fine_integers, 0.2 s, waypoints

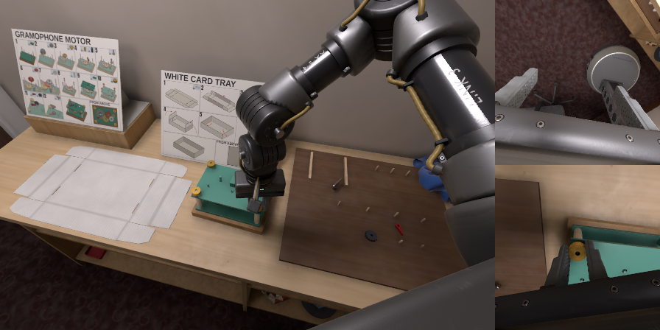R 435 -145 117, 0 0 -100, 23 97 0, 23. L 295 459 311, 0 0 -100, 0 -100 0, 110. Base. Head -17 48. Camera 125 -22 648, 64 -19 -75, -29 -96 0
43462,-14476,11717,-3669,-31163,-37,2283,29545,45884,31109,31396,5,-18,11000,0,0,0,-2945,8420

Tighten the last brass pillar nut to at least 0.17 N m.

43445,-14556,11706,-5564,-30881,-39,1685,29541,45871,31115,31397,4,-18,11000,2,0,3,-2955,8423
